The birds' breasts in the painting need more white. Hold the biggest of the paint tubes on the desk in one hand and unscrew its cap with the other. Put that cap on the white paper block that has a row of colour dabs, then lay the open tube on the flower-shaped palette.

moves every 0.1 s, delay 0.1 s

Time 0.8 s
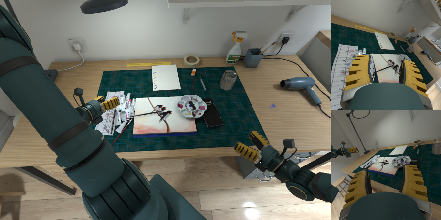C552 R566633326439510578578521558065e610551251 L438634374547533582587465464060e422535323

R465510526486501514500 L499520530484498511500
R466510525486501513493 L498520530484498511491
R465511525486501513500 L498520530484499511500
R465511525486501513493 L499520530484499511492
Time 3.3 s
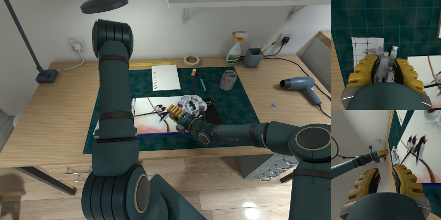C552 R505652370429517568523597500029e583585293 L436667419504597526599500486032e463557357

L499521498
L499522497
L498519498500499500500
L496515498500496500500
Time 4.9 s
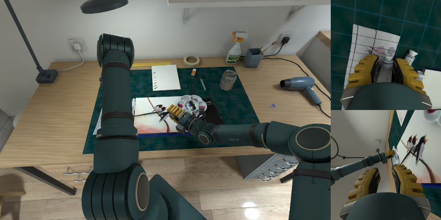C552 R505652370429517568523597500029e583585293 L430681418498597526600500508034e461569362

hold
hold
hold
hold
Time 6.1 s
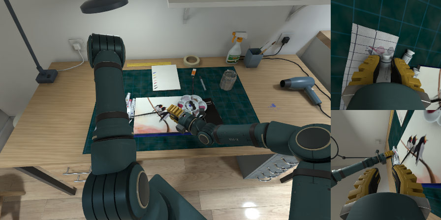C552 R505652370429517568523597500029e583585293 L430679418512596527599485508022e455568360

L501491501502500482500
L502492501502501482500
L504493501501500481500
L507494500501500482500
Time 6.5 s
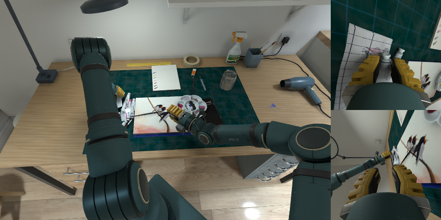C552 R505652370429517568523597500029e583585293 L430675418535589529592461507022e445568358

L508495500502500483500
L509495501502500485500
L507496501501500488500
L505497501501500492500
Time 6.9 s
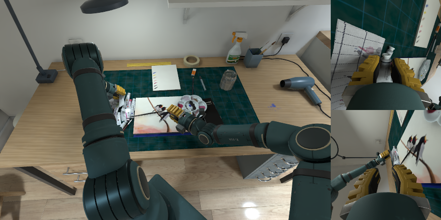C552 R505652370429517568523597500029e583585293 L434673418555578530581441507022e439572356

L503498500
L501499499500500499500
hold
hold
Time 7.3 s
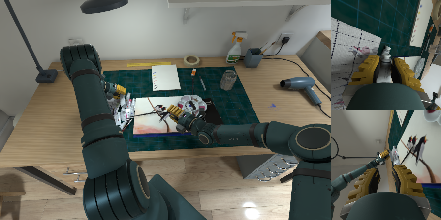C552 R505652370429517568523597500029e583585293 L435673419558575531578437506022e437573356

R499500501 L502495500500501501500
R497501503 L505489498500503502500
R495501504 L511482496501506503500
R494501506 L519479493502509505500
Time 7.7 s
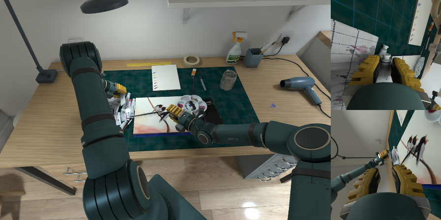C552 R504652371429517568523597500029e583585294 L436670418558576530579439504022e438571356

R492501507 L529481490503513507500
R492502508 L536486487504515509500
R492502507 L538490486504515509500
R492502507 L540491485504516509500
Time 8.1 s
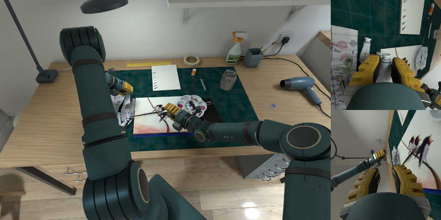C552 R501653374428517568523597500029e580587295 L448663414554581523584447486022e444559354

R492502508 L541491484503517510500
R492502508 L540491485503516510500
R492502507 L540490486504516510500
R493502506 L540490485504516509500
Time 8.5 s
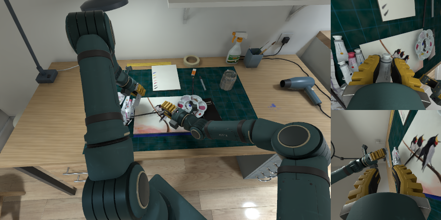C552 R498653377428517568523597500029e576589297 L465659407547587516585461464022e453549352

R495501505 L541491485504516509500
R497501504 L540491485504516509500
L538491486503515509500
R499500500 L535492487503514509500
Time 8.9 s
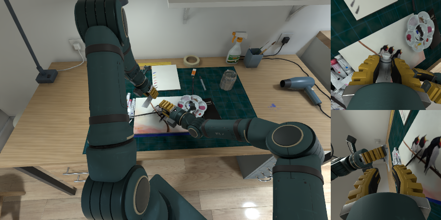C552 R496654379428517568523597500029e574590298 L481655401539591512578474443022e463541348

L528494490502511507500
L518496494502507504500
L508498497501503502500
hold
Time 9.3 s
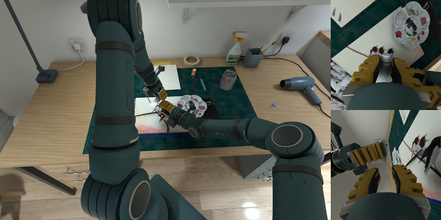C552 R496654379429517568523597500029e574590298 L491653397532594510572483432022e472537346

hold
hold
R497501503499500500500
R493503507499499500500
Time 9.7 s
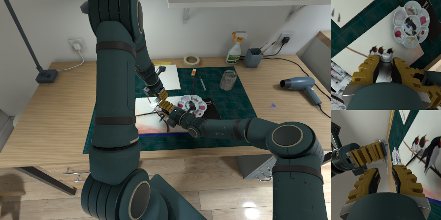C552 R496654379429517568523597500029e574590298 L492653397532594510571483432022e472537345

R488504512499497500500
R485505516499497500500
R483504516
R484504514500499500500
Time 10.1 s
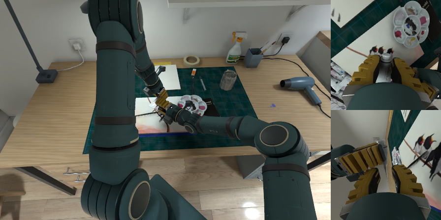C552 R491656384426518565523597499029e569593300 L492653397532594510571483432022e472537345

R487503511
R492502507
R497501503
hold
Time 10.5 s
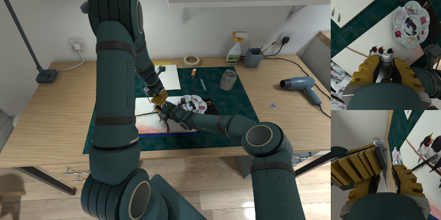C552 R486657388426518565523597500029e562596302 L492653397532594510571483432022e472537345

hold
R500500500500500500478
hold
hold
hold
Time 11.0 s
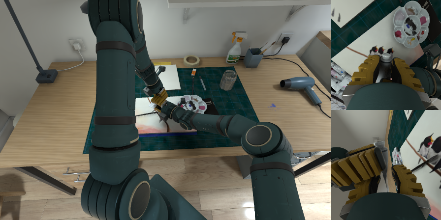C552 R486657388426518565523597500022e562597302 L492653397532594510571483432022e472537345

hold
hold
L500500500500500500520
R500500500500500500497
hold
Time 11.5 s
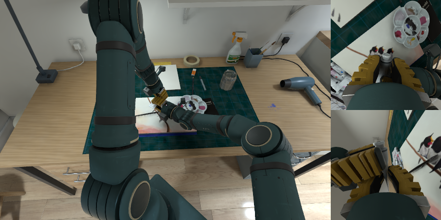C552 R486657388426518565523597500010e562597302 L492653397532594510571483432022e472537345

hold
hold
hold
hold
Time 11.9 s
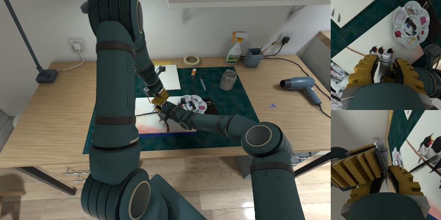C552 R486657388426518565523597500010e562597302 L492653397532594510571483432034e472537345

hold
L499495500
L497489500
R500499500 L495480499
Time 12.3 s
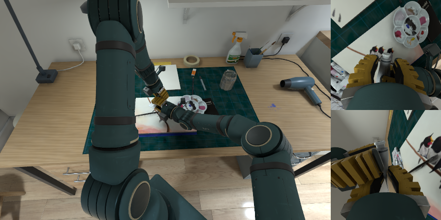C552 R486657388426518565523597500009e562597302 L491652397532594510571483432034e472536345

L492475497
L487472493
L482473487
L479479481
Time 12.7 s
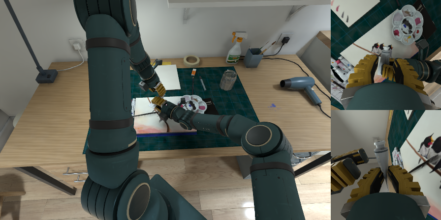C552 R486657388426518565523597500009e562597302 L487641395532594510571483432034e470530339

R500500500502500498500 L478486478
R500500500514497488500 L482491481
R500500500527494477500e493493502 L487494487501503501500
R500500500534492471500 L494498494507521503500
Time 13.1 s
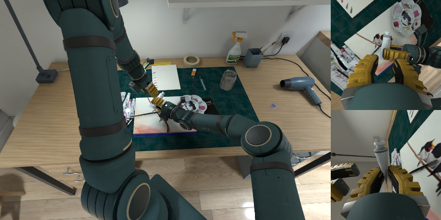C552 R486657388426518565533593513009e562596302 L479635387532594511571483432034e464523331

R500500501536491469500 L498500498513540505500
R500501500536491468500 L500501500517550506500
R499500500535492469500 L500500500517551506500
R500500499536492469500 L500499500517552506500
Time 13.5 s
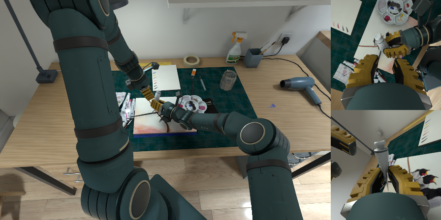C552 R486657388426518565563553557009e558594303 L478636386531594511525503403034e460522330

R500499500536491469500e489491502 L500500500517552505500
R500500500536491469500 L500500500517552505500
R500500501533492472500 L500500500517551506500
R500500500522495481500 L500499500518553506500
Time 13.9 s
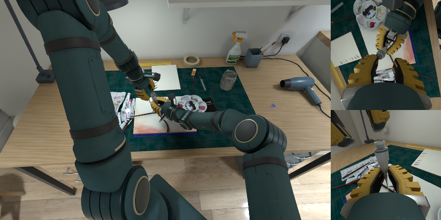C552 R486657388426518565564488576009e554590304 L478635386532594510453525416034e456523329

L501500500518552505500
L500500500517551505500
L500500500517552506500
L500500500517551506500
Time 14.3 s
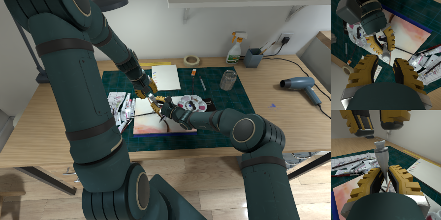C552 R486657388426518565559472575009e553589304 L478635386532594510408533479034e452524329

L500500500518551506500
L500500500518552505500
L500500500517552505500
L500500500517552506500
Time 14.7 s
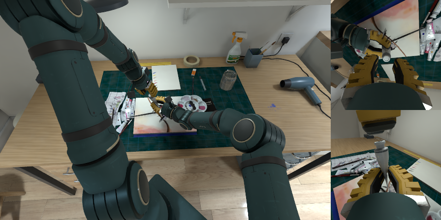C552 R486657388426518565559472575009e553589304 L478635386532594511419522554034e448524329

L500500500517551506500
L500500500517551506500e487505499
L500500500517551505500
L500500500518552505500
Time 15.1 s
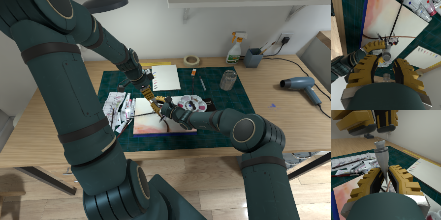C552 R486657388426518565559472575009e553589304 L478635386531594510477497597034e444526328

L500500500518552505500
L500501500518552506500
L500501500516549506500
L500500500510530504500
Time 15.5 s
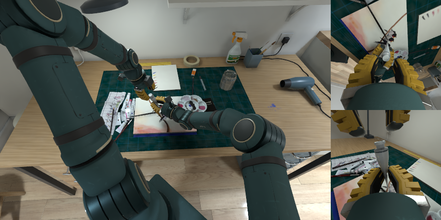C552 R486657388426518565559472575009e553589304 L478635386532594511549474584034e439528328

L500499500504512501500
hold
hold
L501502501
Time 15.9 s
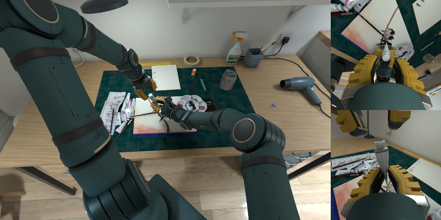C552 R486657388426518565559472575009e553589304 L478635386532594510564471571034e437529328

L502504501
L503507501500500501500
L503509501
L503510501501500501500
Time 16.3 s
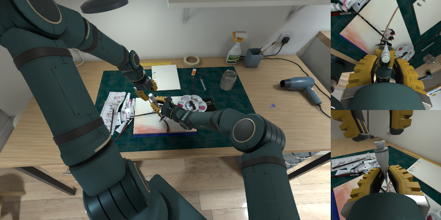C552 R486657388426518565559472575009e553589304 L479637387531594510564471571034e437530329

L503508502
L502506501
L501504501
hold
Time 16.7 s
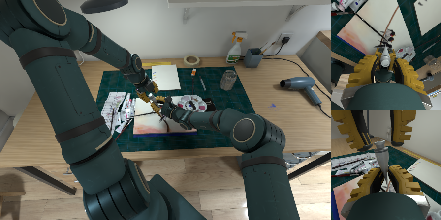C552 R486657388426518565559472575009e553589304 L480640387531595511564471571034e438532332

hold
L500500500
L500500500500500500466
hold
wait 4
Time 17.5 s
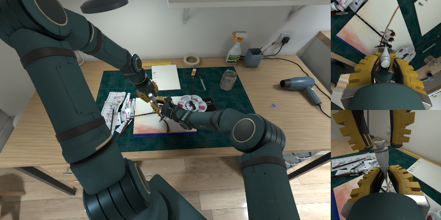C552 R486657388426518565559472575009e553589304 L480641387531595511564471571023e438532332

hold
hold
L501501500496488499500
L501501500489467496500
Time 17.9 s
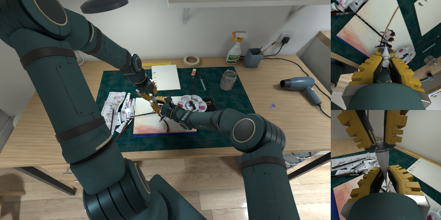C552 R486657388426518565559472575009e553589304 L480641387531595511564471571011e438532332

L501501500484452494500
L500501500483446494500
L500501500482445494500
L500501499482444494500
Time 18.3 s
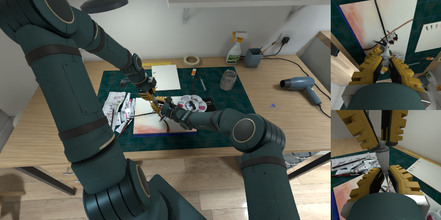C552 R486657388426518565559472576009e553589304 L480641387531595511512485598011e442530332

L500501499482444493500
L501501500483446493500
L501501500482445493500
L501501500482445494500
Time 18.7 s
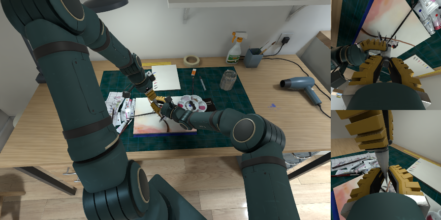C552 R486657388426518565559472575009e553589304 L480640387531595511438511578011e447528332

L501501500482446494500
L501501500482445493500
L501502500482445493500
L501502500482445494500
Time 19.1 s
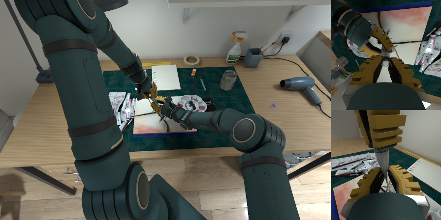C552 R486657388426518565559472575009e553589304 L480640387530595511405530506011e453526333

L501502500483446494500
L501501500483445494500
L500501500482444493500
L501502500482446493500
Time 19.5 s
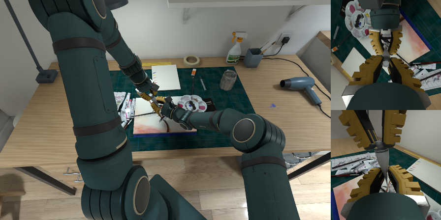C552 R486657388426518565559472575009e553589304 L480640387530595511435529430011e458525333

L501502500482446494500
L501502500482446494500
L501501500483446494500
L501502500483446494500
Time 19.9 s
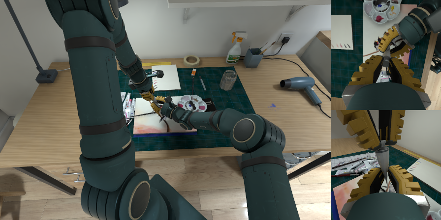C552 R486657388426518565559472575009e553589304 L480640387530595511507509401011e464525333

L501502500482445493500
L501502500482446493500
L501502500482446494500
L501502500482445494500
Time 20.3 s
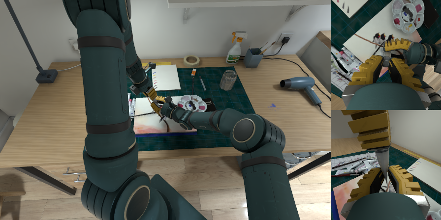C552 R486657388426518565559472576009e553589304 L480640387531595511574483435011e470525334

L501502500483445494500
L501502500483446494500
L501502500486458495520
L501502500492477497500
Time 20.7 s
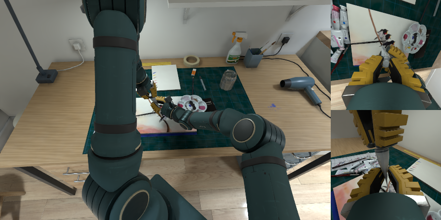C552 R486657388426518565559472576009e553589304 L480640387530595511594468512011e478525334

hold
hold
hold
hold
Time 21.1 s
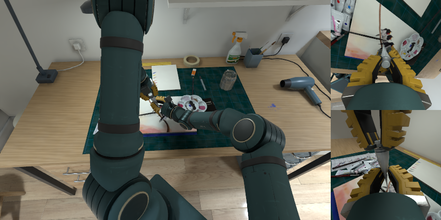C552 R486656388426518565559472575009e553589304 L480641387531595511589467533027e480526335

hold
hold
L500500500507522503500
L500500500514544505500
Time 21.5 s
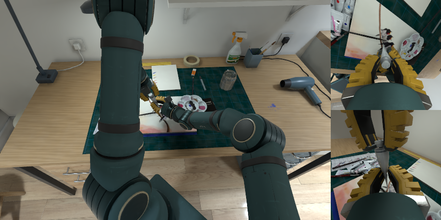C552 R486657388426518565559472575009e553589304 L480641387531595511589467532028e480526335

L500499500518555506500
L500499500518555506500
L500500499518554506500
L500500500518555506500
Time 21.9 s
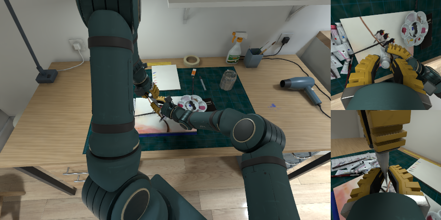C552 R486657388426518565559472575009e553589304 L480641387531595511589475462028e473525334

L499500500518555507500
L500500500518555507500
L500500499517554506500
L500500500517555506500
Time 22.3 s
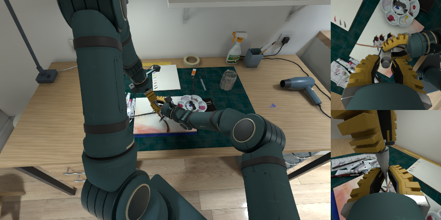C552 R486657388426518565559472575009e553589304 L480641387530595511535500406028e467525334

L499499501518555506500
L500500500518555506500
L500500500518555506500
L500500500518555507500
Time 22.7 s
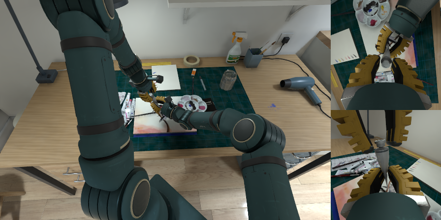C552 R486657388426518565559472575009e553589304 L480641387530595511450526418028e459526333

L500500500517554507500
L500500499517555506500
L500500500518555506500
L500500500518555506500
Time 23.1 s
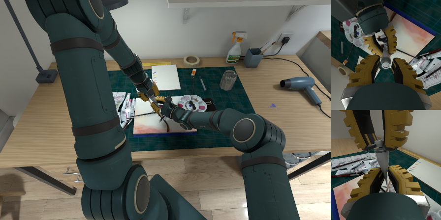C552 R486657388426518565559472575009e553589304 L480641387530595511409532475028e455526333

L500500500518555506500
L500500500516550506500
L500500500511533504500
L500500500504513502500
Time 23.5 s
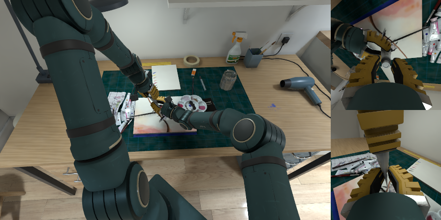C552 R486657388426518565559472575009e553589304 L480641387531595511418520553028e450527333

L500500500
L500500500500500500479
hold
hold
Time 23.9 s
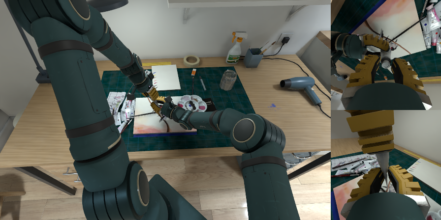C552 R486657388426518565559472575009e553589304 L480641387530595511424517563028e449527333

hold
hold
hold
R500500500 L501500500498496499500
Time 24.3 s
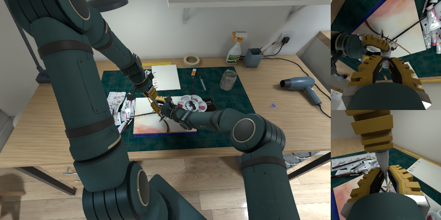C552 R486657388426518565559472575009e553589304 L480641387530595511424517563012e449527333

L501500500493478497500
L500500500486458495496
L500500500483447494500
L500500500483446494500
